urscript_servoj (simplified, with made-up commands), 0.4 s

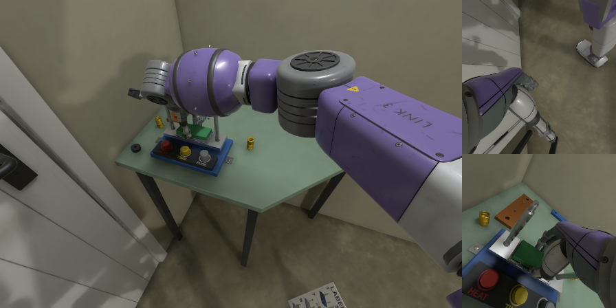R joints 107 6 -98 58 53 -81 93, 642 -37 870, -9 -1 -100, 82 -57 -7, 39, tips 15 20 124, 23 74 125, 6 74 125, -10 43 56. L joints 2 14 -7 38 -1 -15 10, -34 331 403, -62 17 -76, -78 -7 62, 96, tips 15 12 123, 21 -106 124, 4 -106 125, -13 -107 122. Torso joints 429. Base. Head -16 50. Camera 161 -20 1307, 62 -17 -77, -27 -96 0
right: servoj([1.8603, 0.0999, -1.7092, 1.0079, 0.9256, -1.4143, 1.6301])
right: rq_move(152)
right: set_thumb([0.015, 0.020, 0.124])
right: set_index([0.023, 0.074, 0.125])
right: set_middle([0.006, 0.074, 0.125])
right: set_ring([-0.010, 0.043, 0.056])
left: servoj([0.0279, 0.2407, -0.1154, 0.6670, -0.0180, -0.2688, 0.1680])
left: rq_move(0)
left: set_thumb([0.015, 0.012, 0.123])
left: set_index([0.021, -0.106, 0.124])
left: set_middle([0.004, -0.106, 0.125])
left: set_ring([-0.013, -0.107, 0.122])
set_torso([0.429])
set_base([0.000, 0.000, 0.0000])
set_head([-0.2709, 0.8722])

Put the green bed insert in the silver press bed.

right: servoj([1.8507, 0.1367, -1.7385, 1.1148, 0.8326, -1.4050, 1.7509])
right: rq_move(191)
right: set_thumb([0.016, 0.040, 0.119])
right: set_index([0.023, 0.065, 0.124])
right: set_middle([0.005, 0.065, 0.122])
right: set_ring([-0.010, 0.044, 0.056])
left: servoj([0.0284, 0.2409, -0.1160, 0.6663, -0.0171, -0.2688, 0.1677])
